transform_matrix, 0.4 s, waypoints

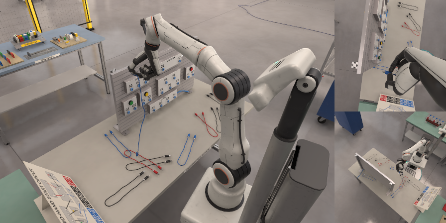R 644 -146 490, 60 45 -66, -30 -63 -71, 0, tips 24 52 154, 27 78 157, 9 64 89, -15 61 79, -31 59 72. Base. Camera -31 654 1093, 40 -67 -63, -85 -52 1
matrix: 0.741 -0.305 0.598 0.644 -0.626 -0.635 0.452 -0.146 0.242 -0.710 -0.661 0.490; gripper: 0.000; thumb: 0.024 0.052 0.154; index: 0.027 0.078 0.157; middle: 0.009 0.064 0.089; ring: -0.015 0.061 0.079; little: -0.031 0.059 0.072
base: 0.000 0.000 0.000

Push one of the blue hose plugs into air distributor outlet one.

matrix: 0.695 -0.284 0.660 0.616 -0.681 -0.554 0.479 -0.237 0.230 -0.782 -0.579 0.502; gripper: 0.001; thumb: 0.026 0.061 0.150; index: 0.028 0.070 0.152; middle: 0.009 0.064 0.090; little: -0.030 0.059 0.072
